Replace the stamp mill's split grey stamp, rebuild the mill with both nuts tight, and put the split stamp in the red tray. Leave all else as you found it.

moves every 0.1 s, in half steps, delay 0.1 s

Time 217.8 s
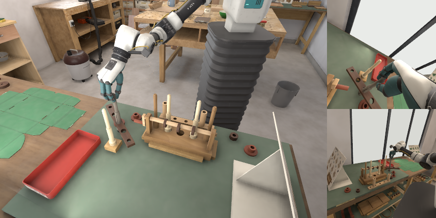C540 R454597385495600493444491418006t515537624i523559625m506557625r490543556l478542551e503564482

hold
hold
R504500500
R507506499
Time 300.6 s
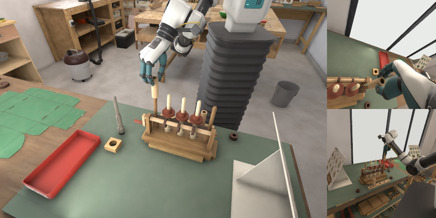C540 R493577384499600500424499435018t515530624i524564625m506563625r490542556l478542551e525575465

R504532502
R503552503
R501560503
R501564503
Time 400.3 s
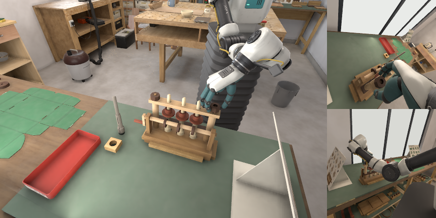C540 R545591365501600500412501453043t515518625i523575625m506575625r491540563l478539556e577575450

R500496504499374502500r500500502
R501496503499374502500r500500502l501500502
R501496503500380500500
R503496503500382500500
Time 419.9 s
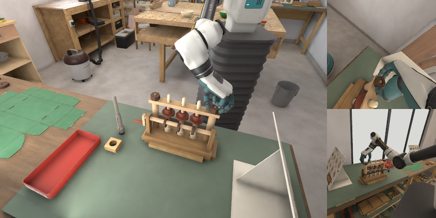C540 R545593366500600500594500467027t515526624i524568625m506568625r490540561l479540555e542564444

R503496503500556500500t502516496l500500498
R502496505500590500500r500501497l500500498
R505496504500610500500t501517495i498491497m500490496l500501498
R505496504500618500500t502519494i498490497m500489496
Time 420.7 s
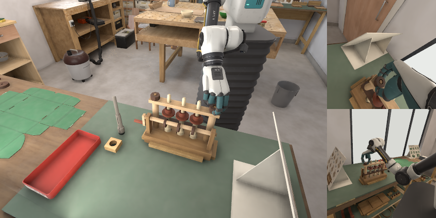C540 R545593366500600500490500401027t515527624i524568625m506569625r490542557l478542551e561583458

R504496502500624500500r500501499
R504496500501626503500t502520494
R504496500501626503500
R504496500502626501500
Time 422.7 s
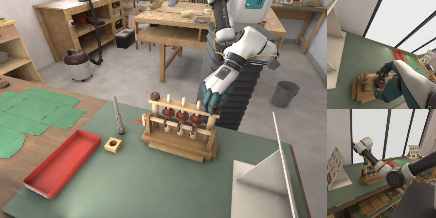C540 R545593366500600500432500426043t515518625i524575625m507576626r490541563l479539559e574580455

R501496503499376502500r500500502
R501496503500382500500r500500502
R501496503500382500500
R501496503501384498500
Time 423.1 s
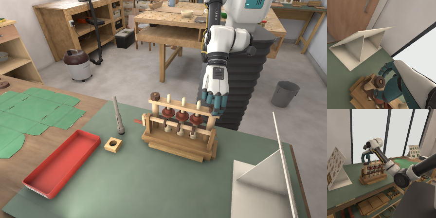C540 R545593366499600500509500400042t515518625i524575625m507576626r490540565l479539559e557582458

R501496503501382498500
R501496503501380498500
R501494503501386498500t500506500i500496501m500494500
R499492502501398498500
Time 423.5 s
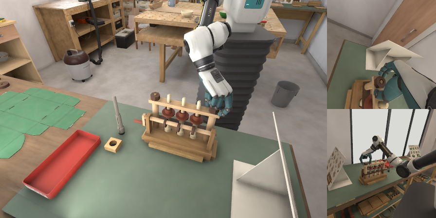C540 R545593366499600499578501438041t515519625i524575625m507575626r490541566l479539559e543572451

R501494503501426498500i500495500m500494500
R501494503501460498500t500505500i500494500m500495500
Rt501509498i499494499m499495498
Rt502522493i498489497m499490496r500500497l500500498
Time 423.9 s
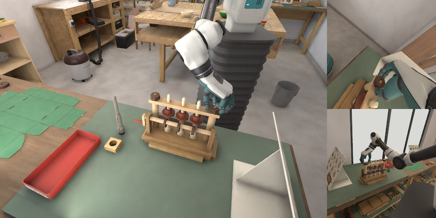C540 R545593366500600500595500468029t515524625i524568626m506569626r490541566l479539559e542565444

R501496503500518500500t503531488i498485495m499485493
R503496503500550500500t502522493i499490497m500489496l501500497
R504496502500584500500t501515496i499493498m500491497r500500497l501501497
R504496502500608500500m500492497
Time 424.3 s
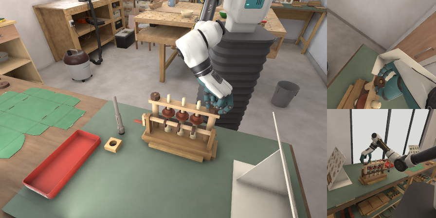C540 R545593366500600500580500441027t515527624i524568625m506569625r490540562l479539556e542571450

R505496502500616500500t501514496r500500497l500500498
R505496502500618500500t501515496r500500497l500500498
R504496502500618500500t501517495i499492498m500490497l500500498
R504496502499618502500t502518495i499491498r500501497l500501498
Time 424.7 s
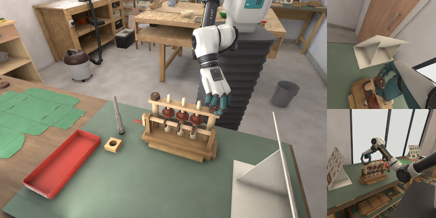C540 R545593366501600500514500401027t515526624i524568625m506569625r490540559l479540554e555582458

R504496502499618502500m500490496l500501498
R504496502502620501500
R504496500502626501500r499501499l500501499
R504496500502626501500t502517495i498492498l500501499
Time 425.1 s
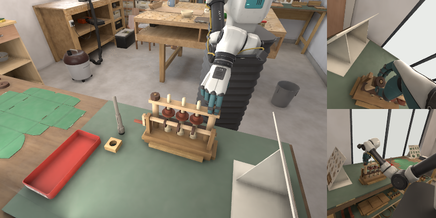C540 R545594366501600499428500430027t515527624i524567625m507569625r490542557l478541552e573580456

R504496500501624503500
R504496500502622501500m499490497r500501499
R504496500502618501500
R502496501502608501500
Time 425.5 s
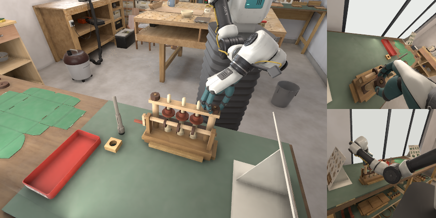C540 R545594365500600499400500496027t514527624i524568625m506569625r490542556l478542551e578568444

R502496501503592499500
R503494503503560499500t503518494i499491497m500489496
R503494503503526499500
hold
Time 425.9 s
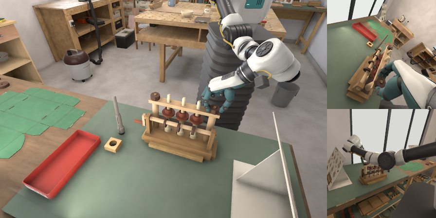C540 R545594365499600500408500539027t514527624i524568625m506569625r490543556l478542551e576556435

Rt502514496i499493498m500491497
Rt503518495i499491498m500489496
Rt503521493i498489497m500487495
Rt503524492i498488497m499486495
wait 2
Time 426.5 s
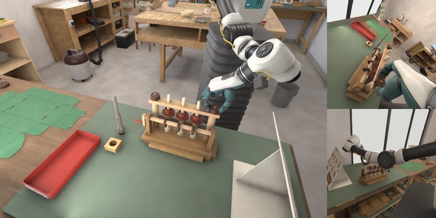C540 R545594365500600500408500539026t515527624i524567625m506569625r490543556l478542551e576555435

R503494503500502500500t502513497i499494499m500492498
R504496502t500501500i500499500m501499500
R504496502500500500500t500498500i500502500m501502500
R504496502500492500500t500496500i500504500m500504500
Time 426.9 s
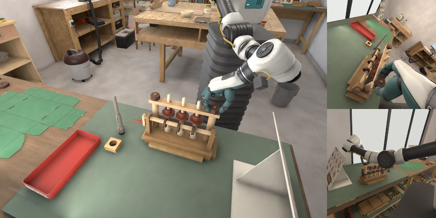C540 R545593365500600500408500539029t514525624i524569625m506571626r490543556l478542551e576555435

R504496502498468499500t500494500i500506500m500506500r500499502l500499501
R503498503500442500500t500494500i500506499r500499504l500499504
R502498505500428500500i500503500m500502500l500499503
R502496505500426500500t501505501i500495500m500495500r500499509l501498507
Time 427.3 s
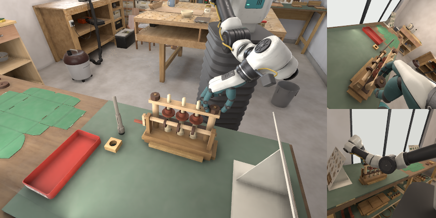C540 R546593365500600500400500507041t514520624i524575625m506575625r490541559l478540554e578564441

R502496505499424502500t501505501i500496501r500499507
R503498503499430502500i500495500m500494500
R503498503499452502500m500499500l500500502
R504496502500480500500t501508498i499495499m500495498r500500499l500501500
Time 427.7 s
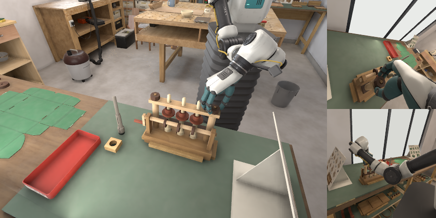C540 R545593366500600500407500463031t515524625i524570625m506571626r490540566l479539559e578574449

Rt502520494i498491498m500491496r500500497l500501498
R504496502500504500500t502527491i498487497m500487495l501500497
R502496501500522500500t502525491i498487496r500500497l501501497
R502496501500544500500t502525491i499486496m499485495r500500497
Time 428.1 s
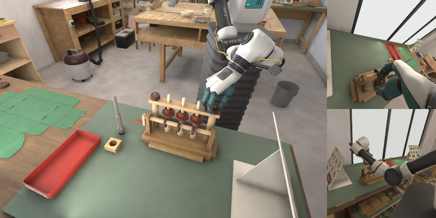C540 R546594365500600500406500466026t515528624i524568625m506570625r490540563l479539557e578573449

R502496501500560500500t503525491l501500498
R501496503500564500500r500500497l500500498
R501496503500556500500t504523492i498489497m500486495l500500498
R501496503500544500500r500501497l500500498
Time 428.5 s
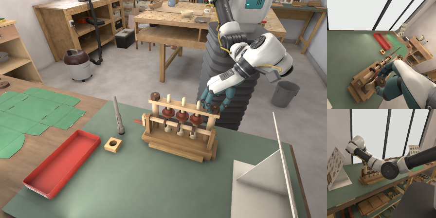C540 R546594365500600500400500506026t513528624i525567625m506570625r490540560l479540554e578565442

R503496503500528500500t506520494i498491498m500488496r500501497l500501498
Rt505514497i498494499m499491498r500500498
Rt502505499i499498499m499497499r500500501l500500501
Rt501499500i500501500m500501500
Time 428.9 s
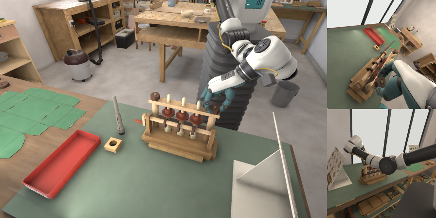C540 R545594365500600500402500518027t512527624i524567625m506571626r490541558l479541552e577562439

R503496503500498500500t500497500i500503500m500503500r500500502
R503496503500496500500t500495500i500505500m500505500
Rt502491500i499508500m500507500r500500502l500499502
Rt502493500i499508500l500499504
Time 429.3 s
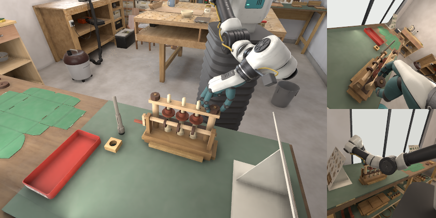C540 R546594365500600500401500516037t512522624i524573625m506575625r490541560l479540554e577562440

R501496503t502496500i499503500m500506500r500500502
Rm500506500r500500502l501500504
Rt501500500l500500502
Rr500500502
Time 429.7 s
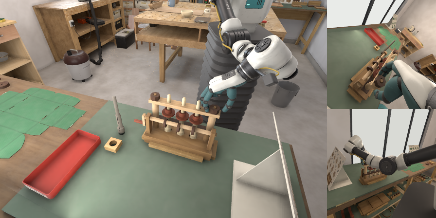C540 R546594365500600500401500516044t514518624i523576625m507577625r491541563l479539559e578562440

Rm499506500r500500502l500500501
R498496504500480500500t501503500i500499500m499500500r500500503
R499496502500446500500t501508500i500497500m500497500r500500501l501500499
R500498504500422500500t501513498i500494499m500494499r499500497l501500497
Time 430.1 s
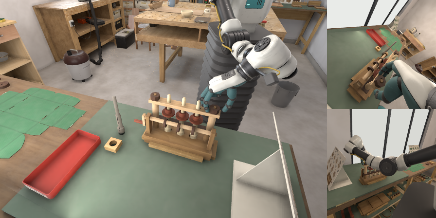C540 R546593365500600500400500501040t515521624i523575625m506576625r491541565l479539560e578566442

R502498505500412500500t500498500i501500500m501499500r500500501l501500500
R503496503499412502500t500502501i500496501m500496501l500500501
R501494503497414501500t499496501i500497501m500497501
R503496503497432501500t499498500
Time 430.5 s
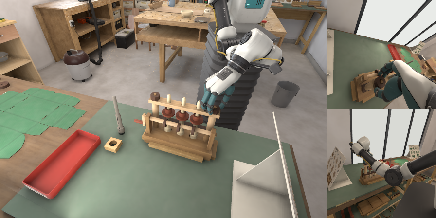C540 R546594365500600500417500445033t515524624i524571626m506572626r491541566l479539559e577577452

R503496503500462500500t500505499i500497499
R504496502500486500500t501519495i499491497m500492497r499500498l500500498
R504496502t503532490i498485496m500486495r499500497
R504496502500512500500t503529490i498486496m500486495l501500497
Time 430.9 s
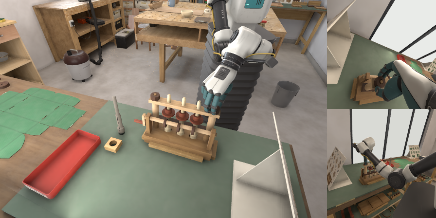C540 R546594365500600500428500431027t515527623i524568625m506570625r490541564l479539558e575579454

R502496501500536500500i498486496r500500497
R502496501500554500500m499485494r500500497l501501498
R501496503500564500500t506529489i498486496m499484494l501500498
R500496504500562500500t509526491i498488497m499485495r500500497l500500498
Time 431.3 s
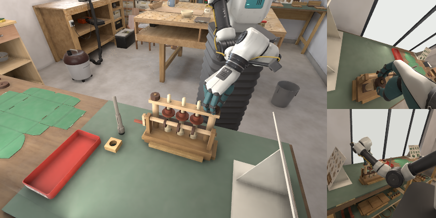C540 R546594365500600500410500456025t509528623i524566625m507571625r490540561l479540555e577575450

R500496504500554500500t511522493i498491498m499487496l500500498
R499496506502538501500t513519494i498494498m499489496r500501497l500500498
R501496507502522501500t515515496i498496499m498490497r500501497l500501498
Rt508508499i499498500m499495499r500500499l500500499
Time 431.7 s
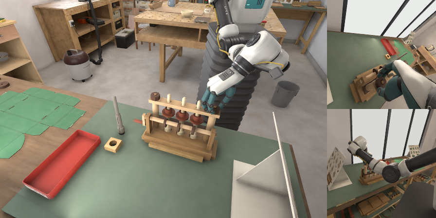C540 R546593364500600500402500480026t508528623i524565625m507572625r490541558l479540553e578570446

Rt499501500i500500501m500499500r500499502l500500501
R499498508500500500500t494498499i501503500m500502500r500500502
Rt493496499i501505500m500504500r500500501
R499498506502498501500t496491499i500510499m500508499r500500502l500500502
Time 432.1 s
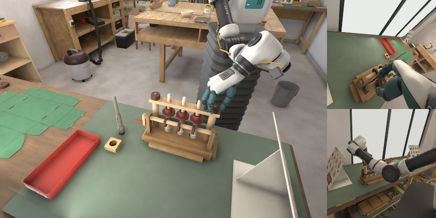C540 R546593365500600499402500481032t509525623i525568625m507574626r490540559l478540554e578571446

Rt503492501i499509500m499506500r500500504l500500503
Rt505494501i499507500m499501500r500500504l500500503
Rt506498501i499502500m499497500r500500504l500500503
Rr500500502
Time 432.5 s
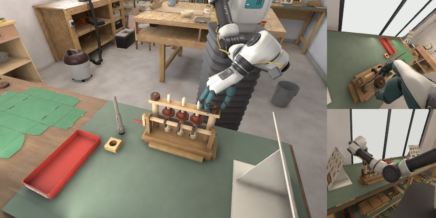C540 R546593365500600500402500480045t512517624i524577625m506578626r490540564l478540557e578570446

Ri500499500m500498500r500500502
Rl501500501
R501494503r500500501
R501480503
R498460504l500499501
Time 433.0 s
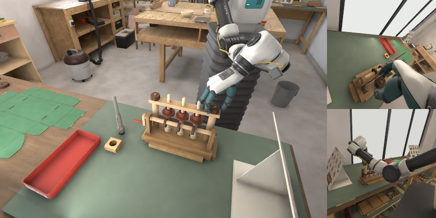C540 R546592365500600500402500480044t514517624i524576625m506576625r490540566l479540559e578570446

R489438504500496500500
R472432510500494500500t501505500i500496500m500495500
R439448515497488501500
R409472524498484504500i500496500m500495500
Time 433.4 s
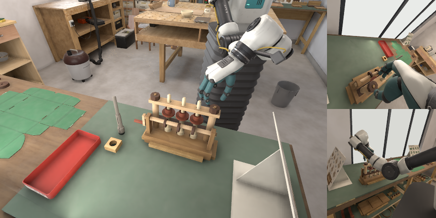C540 R540581366500600499403500476037t515521624i524573625m506573625r490540566l478539560e574569444

R392490527498480504500t501500500i500501500m500499500
R388492527498478504500t501508499i499496500m500495499r500500499l501500499
R388494526498478504500t500502500i500497500m500498500r500500501l501500500
R391496524498480504500t500511498i499494499m500494498r500500499l500501499
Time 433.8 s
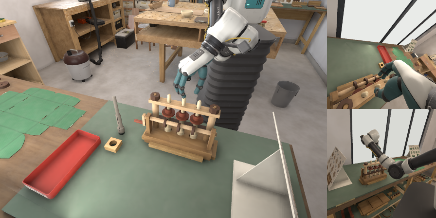C540 R517580371498600498407497462028t516526624i523570625m506568625r490540565l479539559e556574449

R393498525498480504500t499499500i500501500m500501500r500500501l500500501
R392502527498478504500i500501500
R390506528498478504500m500503501
R388510527497480503500t500497501
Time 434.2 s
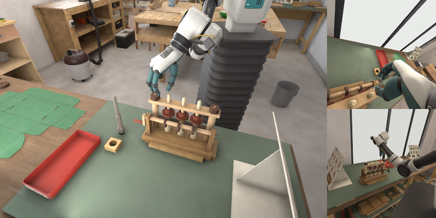C540 R495582376496600497414495449029t515526624i523569625m506569625r490540566l479539560e535575457

R390512526497480503500
R390516526498480504500
R393518525498480504500
R396518524497480503500
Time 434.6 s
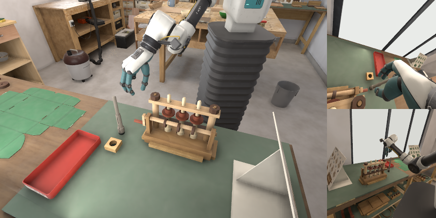C540 R469586381495600496423493436031t515524625i523569625m506569625r490540566l479539560e516571469

R405516522497482503500
R419516521497484503500
R448522514
R474526508499496502500
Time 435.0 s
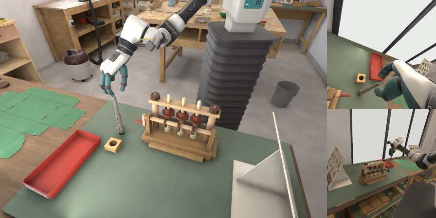C540 R455590384494600494430491430031t515524625i523569625m506569625r490540566l479539560e505565477

R495516502
hold
R502498501
R501498503500500500500
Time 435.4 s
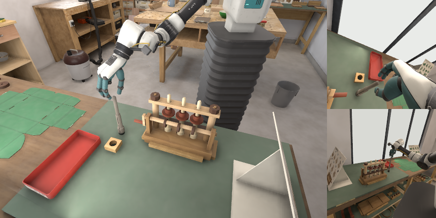C540 R454593384494600494430491429031t515524625i523569625m506569625r490540566l479539560e506566478

hold
hold
hold
R504512502
R504526500
